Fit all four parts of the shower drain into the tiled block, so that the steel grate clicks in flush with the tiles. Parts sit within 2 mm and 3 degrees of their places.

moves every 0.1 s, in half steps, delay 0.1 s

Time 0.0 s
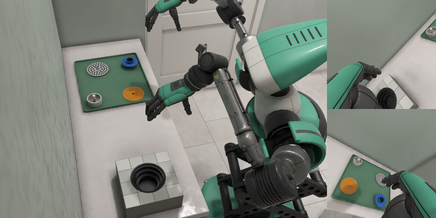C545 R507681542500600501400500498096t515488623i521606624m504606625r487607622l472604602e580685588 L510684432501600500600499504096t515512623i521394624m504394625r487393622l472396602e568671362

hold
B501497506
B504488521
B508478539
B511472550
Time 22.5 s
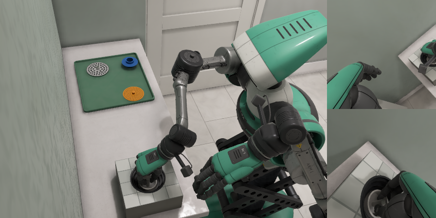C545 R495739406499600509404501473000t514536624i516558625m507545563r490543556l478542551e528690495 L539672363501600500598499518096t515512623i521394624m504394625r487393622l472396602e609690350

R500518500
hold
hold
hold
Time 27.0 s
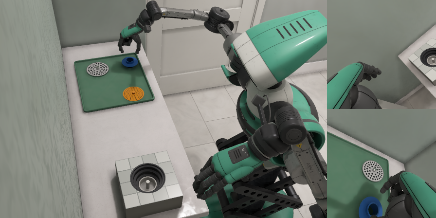C545 R471730570500600500400500507033t515514625i515579625m506544574r490540566l479539559e570705601 L539672363501600500598499518096t515512623i521394624m504394625r487393622l472396602e610690350

R498548512
R500524500
hold
hold
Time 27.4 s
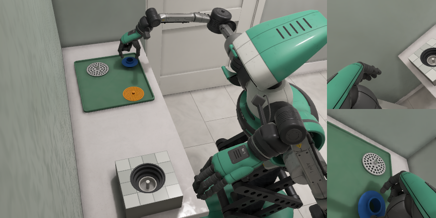C545 R470738573500600500400500507033t515514625i515579625m506544574r490540566l479539559e573706602 L539672363501600500598499519096t515512623i521394624m504394625r487393622l472396602e609690350

hold
R500500500
R502506500t501505500i500495500
R502516502
R502522502t500505500i500495500
R500522502t500504500i500495500
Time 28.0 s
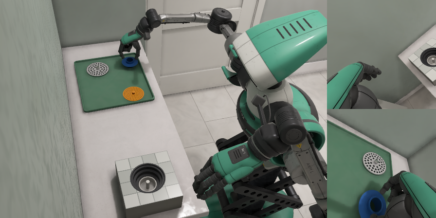C545 R470740573500600500400500507027t515518625i515575625m506544574r490540566l479539559e574707602 L539672363501600500598499518096t515512623i521394624m504394625r487393622l472396602e609690350

R500516500t500504500i500495500
R500508500t500504500i500495500
Rt500505500i500495500
Rt500501500i500499500
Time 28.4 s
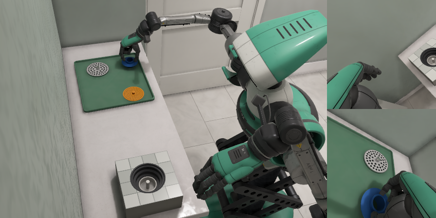C545 R470743573500600500400500507021t515521625i515571626m506544574r490540566l479539559e574707602 L539672363501600500598499518096t515512623i521394624m504394625r487393622l472396602e609690350

Rt500506499i500494499m500500499r500500499
Rt500512497i501489497m500500497r500500497l500500498
Rt501515496i502485496l501500497
Rm500500497r500500497
Rt501515497i502485497m500500497r500500497l501501497
R500498500m500500497r500500497
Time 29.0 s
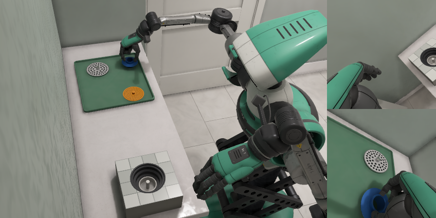C545 R470743574500600500400500507019t515523624i515569625m507544570r490540563l479539556e574707602 L539672363501600500598499518096t515512623i521394624m504394625r487393622l472396602e609690350

R501488496m500500497r500500497l500500498
R502474488m500500497r500501497l500500498
R506464465
R512462433m500500497r500501498l500501498
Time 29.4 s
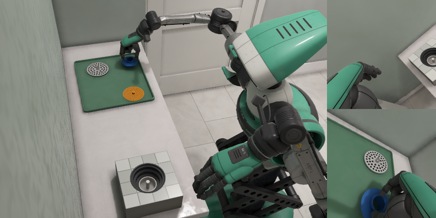C545 R470741573500600500400500507019t515523624i515569626m507544567r490540559l479540554e573707602 L539672363501600500598499518096t515512623i521394624m504394625r487393622l472396602e609690350

R514468407
R514472393500496500500
R517478387500494498500t502515497m500501498r499501499l500501499
R517482387500492498500
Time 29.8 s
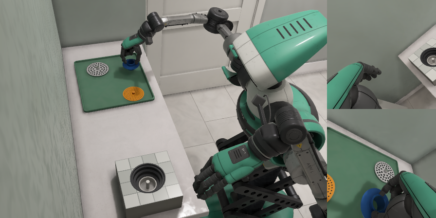C545 R473734556499600500400499506019t515523624i515569626m507544564r490541557l479541552e567705600 L539672363501600500598499519096t515512623i521394624m504394625r487393622l472396602e609690350

R517482387500492500500
R517482387500492500500r500501499e440482471
R517480387500490500500e439476465
R517480387500490500500
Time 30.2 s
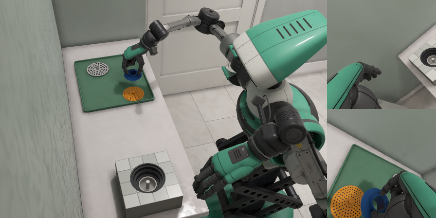C545 R476730533500600500400500501020t515523624i515569626m507545562r490542556l478541551e556703595 L539672363501600500598499519096t515512623i521394624m504394625r487393622l472396602e609690350

R517480387498492498500
R517482387498492498500
R515480387500492500500
R515482387500490500500
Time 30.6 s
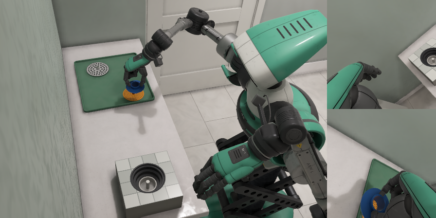C545 R480726509500600500400500495020t515523624i515569626m507545562r490542556l478541551e542699585 L539672363501600500598499519096t515512623i521394624m504394625r487393622l472396602e610690350

R517480387500490500500e442472425
R517482387500492500500
R517484387500492502500
R516486385498492502500
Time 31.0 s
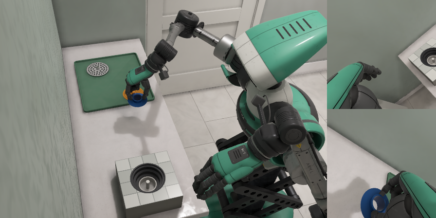C545 R483723486501600500401501488020t515523624i515569626m507545562r490542556l478541551e530693570 L539672363501600500598499519096t515512623i521394624m504394625r487393622l472396602e609691350

R516488385498492500500
R518492385500492500500
R518496385500490502500
R516500385500490502500
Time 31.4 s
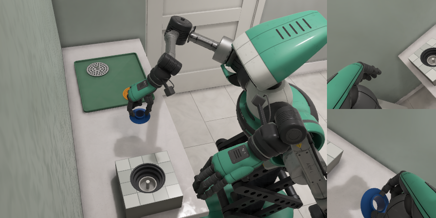C545 R486720462501600500401501483020t515523624i515569626m507545562r490542556l478541551e522689550 L539672363501600500598499519096t515512623i521394624m504394625r487393622l472396602e609691350

R515500387498492500500
R515498387498492500500
R518498385498492502500
R518498385500492502500
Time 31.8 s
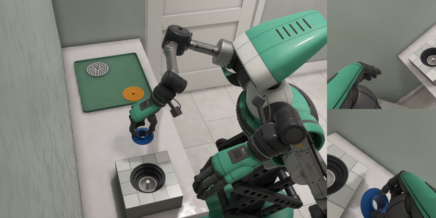C545 R489720439501600500403501477020t515523624i515569626m507545562r490542556l478541551e520687529 L539672363501600500598499519096t515512623i521394624m504394625r487393622l472396602e609691350

R517500387500494502500
R514500393e536476399
R511500411e537478417
R509500437e529488438
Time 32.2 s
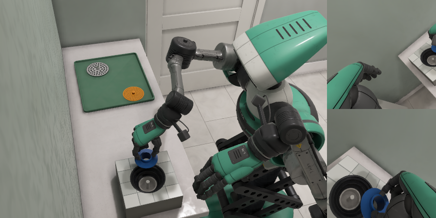C545 R493721415501600501404501473020t515523624i515569626m507545562r490542556l478541551e524685507 L539672363501600500598499519096t515512623i521394624m504394625r487393622l472396602e609690350

R504506464
hold
hold
hold
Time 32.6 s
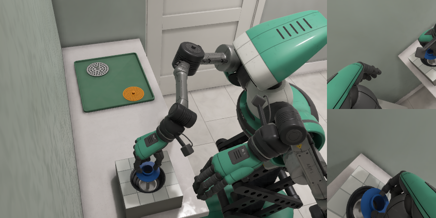C545 R494721406500600500404500473020t515523624i515569626m507545562r490542556l478541551e529684498 L539672363501600500598499518096t515512623i521394624m504394625r487393622l472396602e609690350

hold
hold
R500516500498500500500
R502532502
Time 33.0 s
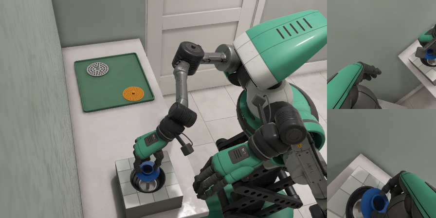C545 R494721406500600500404500473020t515523624i515569626m507545562r490542556l478541551e528684498 L539672363501600500598499518096t515512623i521394624m504394625r487393622l472396602e609690350

R501552504498500500500
R502560502
R502556500498500500500
R500542500
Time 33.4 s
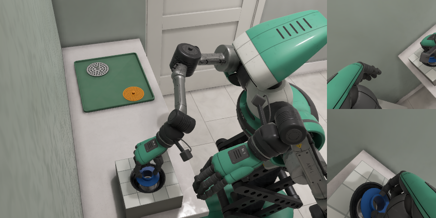C545 R494730407500600498404500473020t515523624i515569626m507545562r490542556l478541551e526688500 L539672363501600500598499518096t515512623i521394624m504394625r487393622l472396602e609690350

R500532502
R500526502
R500516502
hold
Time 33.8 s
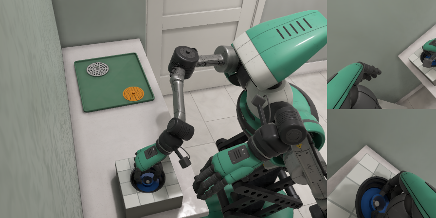C545 R494738407500600498404499473020t515523624i515569626m507545562r490542556l478541551e525691501 L539672363501600500598499519096t515512623i521394624m504394625r487393622l472396602e609690350

hold
R500500500t500511498i501489497
R500498500t500504499i500496499
Rt500499500i500501500
Rt500499500i500501500
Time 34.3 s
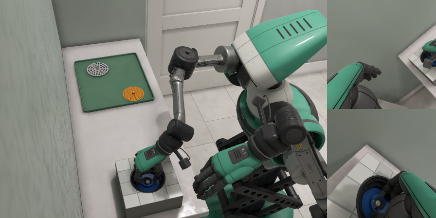C545 R494739407500600498404499473021t515522624i515570625m507545562r490542556l478541551e525691501 L539672363501600500598499518096t515512623i521394624m504394625r487393622l472396602e609690350

Rt500499500i500502500
R502494500t500498500i500502500
R502488500t500495500i500506500m500499502r500499501l500499501
R500476500t500496500i500505500m500499506r500497503l501498503
R499456508t500498500m500500507r500499506l501498505
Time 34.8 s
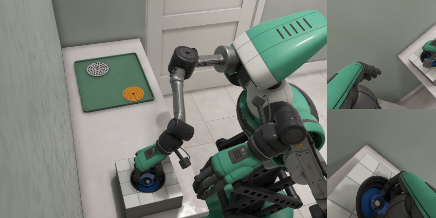C545 R494738407500600498404499473026t515518625i515574626m507545563r490542556l478541551e525690501 L539672363501600500598499518096t515512623i521394624m504394625r487393622l472396602e609690350

R499436520m500500506r500499505
R493436554t500501500m500500506
R487450585500502500500r500500502l500500502
R483472609502504500500r500500502
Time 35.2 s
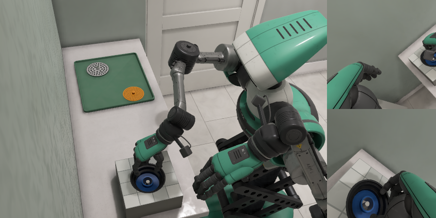C545 R494727411500600498404499473029t515517625i515577625m507544571r490540562l479539556e525686505 L539672363501600500598499518096t515512623i521394624m504394625r487393622l472396602e609690350

R484488615r500500502l500500502
R484500617502502498500r500500502
R484502617502504498500m500500501r500500502l500500502
R484504617
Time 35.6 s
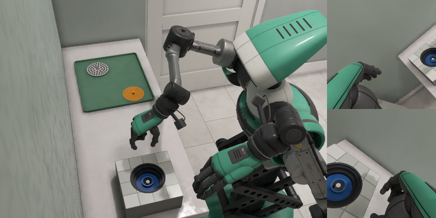C545 R490723434499600498403499475028t515517625i515577625m507544574r490540565l478539558e521684527 L539672363501600500598499518096t515512623i521394624m504394625r487393622l472396602e609690350

R482508617
R482514617500504498500
R482516617l501500500
R484520615502504498500
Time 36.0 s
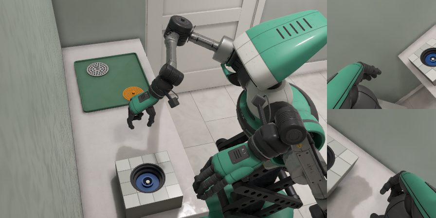C545 R487725457499600498403499477028t515517625i515577625m507544574r490540566l478539560e522687549 L539672363501600500598499518096t515512623i521394624m504394625r487393622l472396602e609690350

R485522613
R485524611502504500500
R483524611
R483524613502504498500
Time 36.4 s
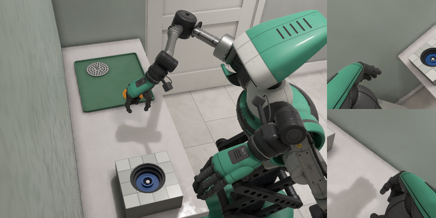C545 R483729481499600499402499479028t515517625i515577626m507544574r490540566l479539560e530692569 L539672363501600500598499518096t515512623i521394624m504394625r487393622l472396602e609690350

R483522613
R483522613
R483524611
R486528603500500500500
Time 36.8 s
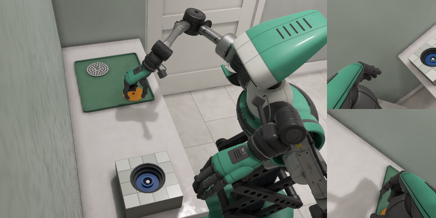C545 R479735507500600500402500481028t515517625i515577626m507544574r490540566l479539560e546700588 L539672363501600500598499518096t515512623i521394624m504394625r487393622l472396602e609690350

R486532591
R491536563
R494534535500502500500
R498520512
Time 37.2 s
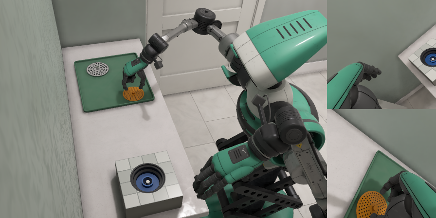C545 R477742523500600500402500481028t515517625i515577625m507544574r490540566l479539560e555704595 L539672363501600500598499518096t515512623i521394624m504394625r487393622l472396602e609690350

hold
R500500500
hold
Rt500503500i501497500
R500502500t500505500i501495500
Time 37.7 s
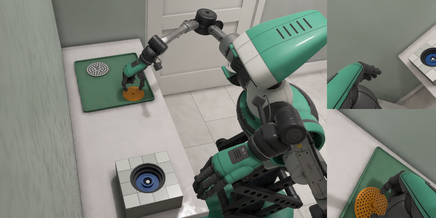C545 R477743524500600500402500482028t515517625i515577626m507544574r490540566l479539560e555704595 L539672363501600500598499518096t515512623i521394624m504394625r487393622l472396602e609690350

R498506500t500505500i500495500
R498510500t500505500i500495500
R500510500t500504500i500495500
R500510500t500505500i500495500
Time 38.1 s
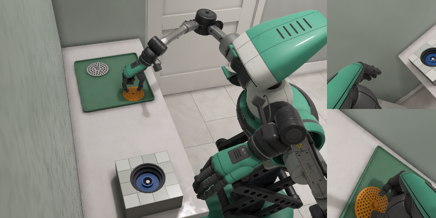C545 R476745524500600500402500482019t515523625i515571626m507544574r490540566l479539560e555705595 L539672363501600500598499518096t515512623i521394624m504394625r487393622l472396602e609690350

R500508500t500505500i500495500
R500508500t500505500i500495500
R500508500t499505500i500494500
R500508500t499505500i500494500
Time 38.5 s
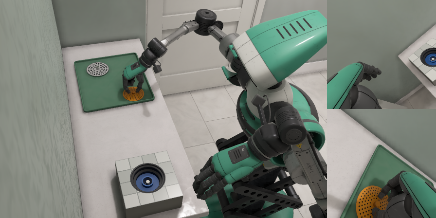C545 R476747524500600500402500482010t516529625i515564626m507544574r490540566l479539560e555705595 L539672363501600500598499518096t515512623i521394624m504394625r487393622l472396602e609690350

R500508500t500505500i501494500
Rt500505500i501494500
Rt500501500i501494500
Rt500500499i500493499
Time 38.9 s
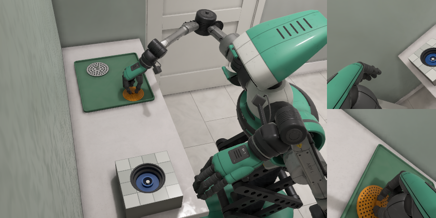C545 R476748524500600500402500482003t515533625i516558626m507544574r490540566l479539560e555705595 L539672363501600500598499518096t515512623i521394624m504394625r487393622l472396602e609690350

Rt500506498i500495498
Rt501511497i501493497m500500498r500501498l500500499
Rt502516496i502490496m500500497r500500497l500500497
Rt502516496i502489496m500500497r500500497l501500497
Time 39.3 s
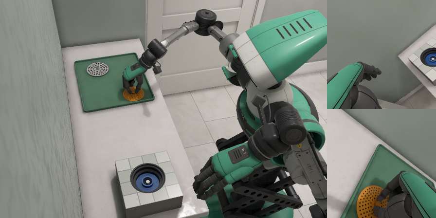C545 R476748524500600500402500482001t515534625i516556626m507544573r490540564l479539558e555705595 L539672363501600500598499518096t515512623i521394624m504394625r487393622l472396602e609690350

Ri502488496m500500497r500500497
Rt501514496m500500497r500500497l501501498
Rm500500497r500500497l500500498
R500500502
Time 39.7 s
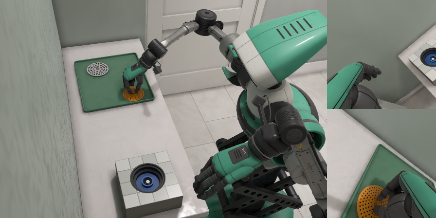C545 R476748524500600500402500482001t515534625i516556626m507544569r490540561l479540556e555705595 L539672363501600500598499518096t515512623i521394624m504394625r487393622l472396602e609690350

R500496500m500500497r500500497l500500498
R501482494
R503468480t502513496m500500497r500501498l500501498e489484494
R508460451500498500500
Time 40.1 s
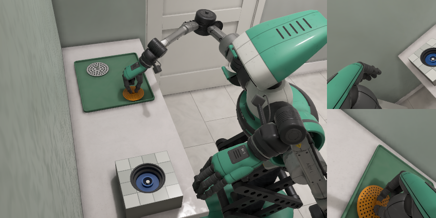C545 R477745523500600500402500482001t514535625i516557626m507544566r490540558l479540553e554704594 L539672363501600500598499518096t515512623i521394624m504394625r487393622l472396602e610690350

R513458423m500500497r500501499l500501498
R517466401
R516470393500498500500m500501498r499501499l500501499e433472444
R515474389500496500500
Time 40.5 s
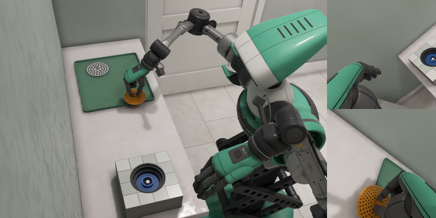C545 R479738507500600500402500481001t515535625i516557626m507544563r490541557l478541551e546701589 L539672363501600500598499519096t515512623i521394624m504394625r487393622l472396602e610690350

R517472389
R519472390500498500500r500501499
R519474390500496500500
R517474389
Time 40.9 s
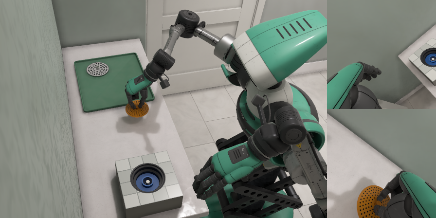C545 R482733484500600500402500479001t515535625i516557626m507545562r490542556l478541551e532695574 L539672363501600500598499518096t515512623i521394624m504394625r487393622l472396602e609690350

R517474389e457470405
R517476389500498502500e466470405
R517480389500496502500e472476402
R517484389500496500500e479480399
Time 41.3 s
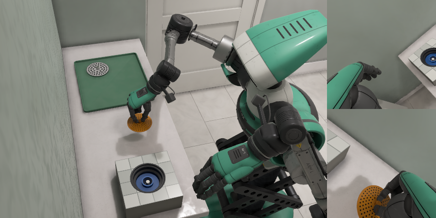C545 R486728461500600500403500477001t515535625i516557626m507545562r490542556l478541551e523689555 L539672363501600500598499518096t515512623i521394624m504394625r487393622l472396602e610690350

R517486387
R517494387500496502500
R517498387
R517498387
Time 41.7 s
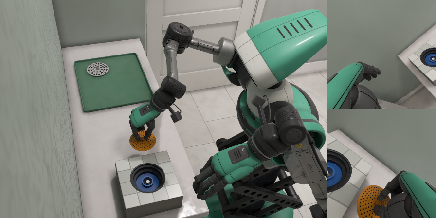C545 R489726438500600500403500474001t515535625i516557626m507545562r490542556l478541551e520686533 L539672363501600500598499519096t515512623i521394624m504394625r487393622l472396602e610690350

R517498387498498500500
R517500391
R515500401
R511502425
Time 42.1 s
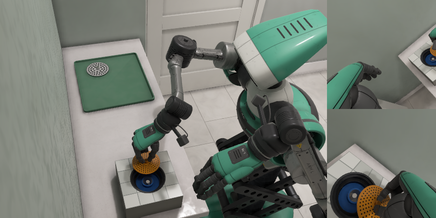C545 R493726415501600500404501473001t515535625i516557626m507545562r490542556l478541551e523685510 L539672363501600500598499519096t515512623i521394624m504394625r487393622l472396602e610690350

R507504450
R500504478
R499500494
hold
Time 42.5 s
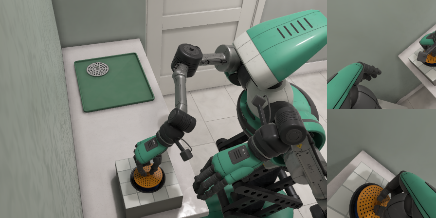C545 R494727406500600500404500473001t515535625i516557626m507545562r490542556l478541551e527686499 L539672363501600500598499518096t515512623i521394624m504394625r487393622l472396602e610690350

hold
hold
hold
R500512502
R502524502498500500500
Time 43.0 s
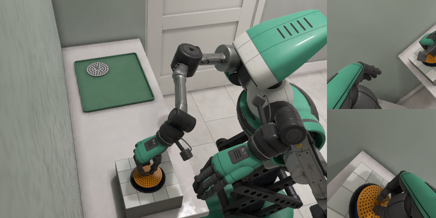C545 R494726406500600500404500473001t515535625i516557626m507545562r490542556l478541551e527686499 L539672363501600500598499518096t515512623i521394624m504394625r487393622l472396602e610690350

R502530500
R502528500
R500528500
R500524500
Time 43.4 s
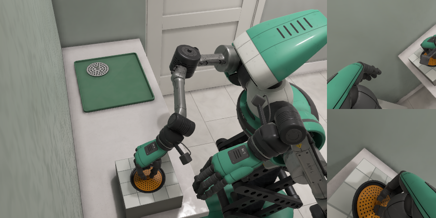C545 R494733406500600499404500473001t515535625i516557626m507545562r490542556l478541551e526688500 L539672363501600500598499519096t515512623i521394624m504394625r487393622l472396602e610690350

R500514500
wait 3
Rt501507498i501494498
R500500500t500501500i500501500
Rt500499500
Rt500498500i500502500
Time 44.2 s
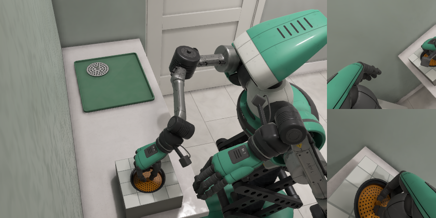C545 R494735406500600499404500473003t514534625i516558626m507545562r490542556l478541551e526690500 L539672363501600500598499518096t515512623i521394624m504394625r487393622l472396602e610690350

R502498500t500498500
R502496500t500497500i499503500
R500488500t501493499i499510499m500499504r500500503l500500502
R500478502i499510499m500500505r500499504l500499503
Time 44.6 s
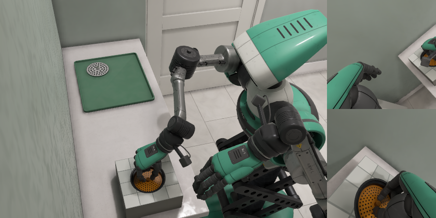C545 R494734406500600499404500473007t514531625i516560626m507545563r490542556l478541551e526689500 L539672363501600500598499519096t515512623i521394624m504394625r487393622l472396602e610690350

R496458513m499499507r500497504l501498506
R489446531t500498500i500502500m499500504r500499505
R477452563r500499504l500500503
R466470590500502500500m500500502r500501503l500500502
